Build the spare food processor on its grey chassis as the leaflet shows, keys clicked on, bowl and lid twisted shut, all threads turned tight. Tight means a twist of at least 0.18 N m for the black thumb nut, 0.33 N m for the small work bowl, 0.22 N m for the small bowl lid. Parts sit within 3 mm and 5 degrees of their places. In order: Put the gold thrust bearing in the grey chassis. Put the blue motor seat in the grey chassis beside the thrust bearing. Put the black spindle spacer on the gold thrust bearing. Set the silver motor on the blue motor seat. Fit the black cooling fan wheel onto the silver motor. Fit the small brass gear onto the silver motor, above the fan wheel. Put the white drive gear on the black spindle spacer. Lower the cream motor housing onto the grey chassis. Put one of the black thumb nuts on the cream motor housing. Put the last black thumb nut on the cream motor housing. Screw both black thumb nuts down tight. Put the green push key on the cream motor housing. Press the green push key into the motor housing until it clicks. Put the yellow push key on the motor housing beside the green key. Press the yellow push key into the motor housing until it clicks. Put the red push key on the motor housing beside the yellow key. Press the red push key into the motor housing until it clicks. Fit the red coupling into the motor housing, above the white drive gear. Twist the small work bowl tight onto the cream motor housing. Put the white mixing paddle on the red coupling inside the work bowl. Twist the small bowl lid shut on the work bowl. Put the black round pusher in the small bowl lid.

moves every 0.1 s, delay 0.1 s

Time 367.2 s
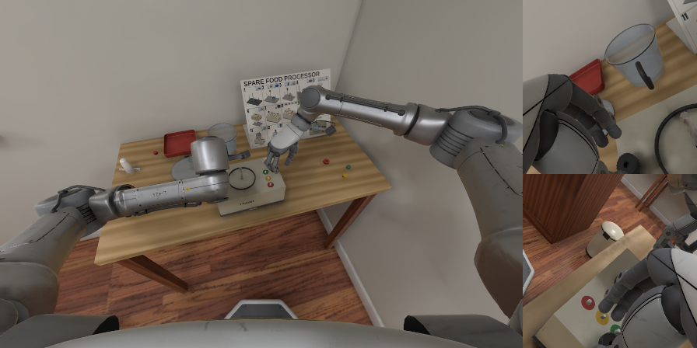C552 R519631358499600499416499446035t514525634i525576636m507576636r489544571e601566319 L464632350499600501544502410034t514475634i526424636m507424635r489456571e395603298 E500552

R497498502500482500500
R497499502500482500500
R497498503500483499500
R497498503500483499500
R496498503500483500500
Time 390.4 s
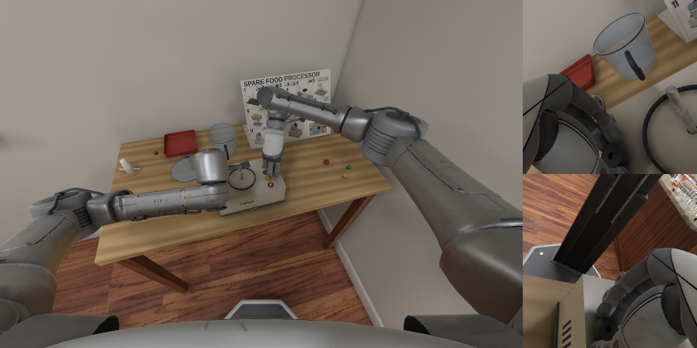C552 R514641362500600498476498403025t515529635i526570636m506571635r489544571e573573326 L464641350499600502540502409024t515470634i526430635m507431635r489457571e392603296 E500552

R501499498500524500500t502525491i499489496m500490495e520501496 L501499499500523500500t501487497i499504499m500505498r500500498
R501499497501542500500t502519494i499493498m500495498r500500497 L501499498500542500500t502477492i499509497m500510495r500500497
R501499497501552501500t502520494i499491498m500494499r500500497 L500499498500552499500t502476492i499509497r500500497
R501498497500554502500t502522493m500494498r500500497e553507481 L500498498500554499500t502476492i499508498m499511496r500500497e459455486
R501499498500554502500t502521493r500500497 L500498499500554499500t502478493i499507498r500500497
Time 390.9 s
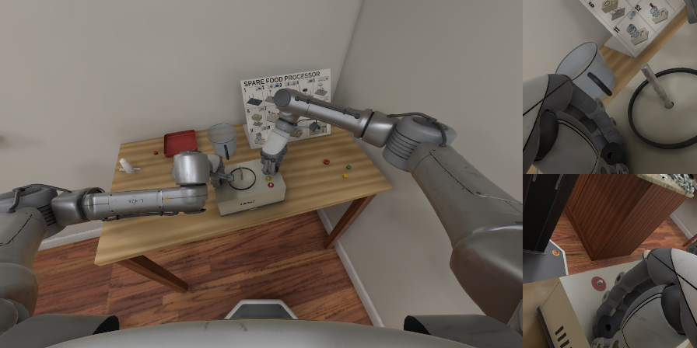C552 R514641363500600499423500436018t516532634i525566635m507566634r489544567e594575320 L465641349499600501479501402018t516467633i525434634m507432634r489456568e374587291 E500552

R501500498501554501500t501518495i499494498m500496499r500501497 L500498499500554499500t502479493r500500497
R501499498501550501500t501513497i499496499m500498500r500501497 L500498499500551498500t501481494i499505498m500510496r500500497
R500499497501546502500t501510498i499497499m500499500r500501497e527520477 L500499499499547498500t501485495i499503499m501507497r500499497
R500499497501543502500t500507498i499497499m500499499 L500498500499542499500t500487497i499502500m501506498r500499497
R500499498501539502500t500505499i499498500m500501500r500501499e508534479 L500498500500537499500t500489497i500501500
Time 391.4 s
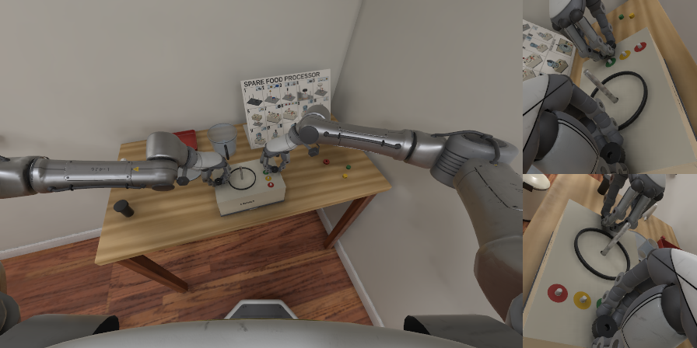C552 R514640363500600500403500523019t515532634i526567635m507567634r489545562e612581308 L464641349500600501408501460018t516467634i525435634m506432635r489456563e371558299 E500552

R499499498501535501500t500503499i500499500r500501501 L500498501500534500500t500489497r500499498e520476524
R499499498501538501500r500500502 L500499501499538500500t500491497m500505498e519503519
R499499499501545500500t500502499r500499503 L500498500499545500500t500492498r500499499
R499500500501550500500t500503499i499498499m500498499 L501498499499551500500t500492498m500506498r500499499
R499500500501553499500t501506499i499496499m499496499 L502498499499553500500t500489497i499504499m499508497
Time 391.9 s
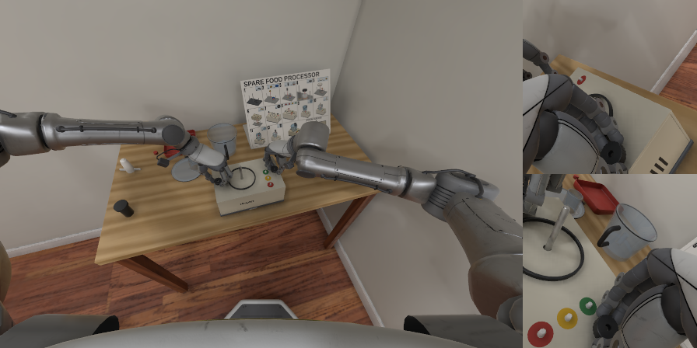C552 R514641363499600500445499584021t515531634i526568635m507570635r489545564e605602300 L464641349501600501405501532019t516467633i526433635m507431635r489454561e381557310 E500552

R500499499501544499500t501511497i499495498m499495498r500501499 L502498499499544500500t500488497
R500498498502524499500t502516496i499494498m499493498r500501498 L502498499499523501500t500488497i499504499m500509497e523503516
Rt502515496m500494498r500501497 L502498499499507501500t500488497m500508497
Rt501514496 Lt500489498
Rt501510498i499496499m500495498r499501498 Lt500490497i499503499m500506498
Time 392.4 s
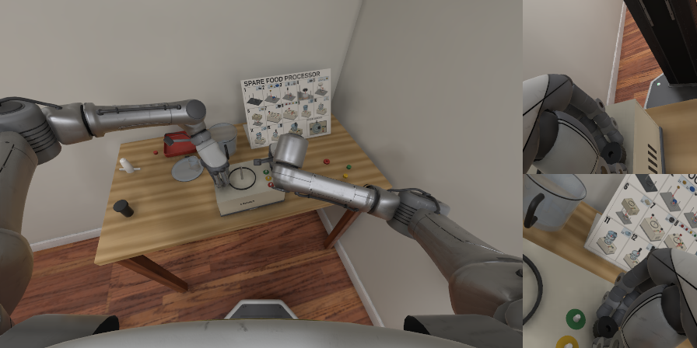C552 R514640363500600502493498600018t516533634i525567635m506569635r489546562e595610299 L464641349501600499433502574018t516468634i525434635m507432635r489454560e390559315 E500552

R501499500t500505499i500498500m500497499r500501500 Lt500494499i500501500m500503499
R501499500500498500500t500501500i500499500m500499500r500500501 L502498499500498500500t500499500i501500500m500501500
R501498499500488500500t500500499i500501500m500501500 L502497499500488500500t500501500i500499500m500499500
R501495499500468500500e529476504 L502495499500468500500
R501494499500452500500t500500499i500501500m500502500 L501494499501452500500i499499500m500499500
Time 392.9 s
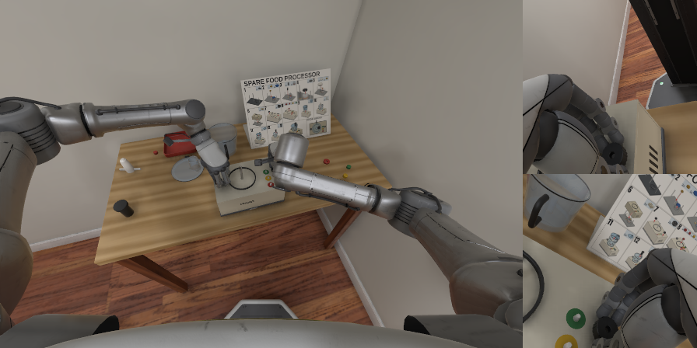C552 R514640363500600501479499598021t515531634i525567635m506569635r489546562e601605300 L464640349501600499423502564022t515470634i526433635m506431635r489454560e385558312 E500552

R501495498500447501500i500502500 L500496499501447500500t500500499i500499500m500498500e469482476
R501497498499451501500t500497500i500505500m500505500 L500498498501451500500t499504500i500496500m500495500e479474483
R502497500499459501500i500506500r500498504 L500499499501458499500t499505500i500493500m500494500r500502505e486477488
R502498500499465502500r500499506 L501499498501465498500t499503500i500493500r500503507
R501500499499467501500i500503500m500502500r500499506 L502500496500468498500i500497500r500502508
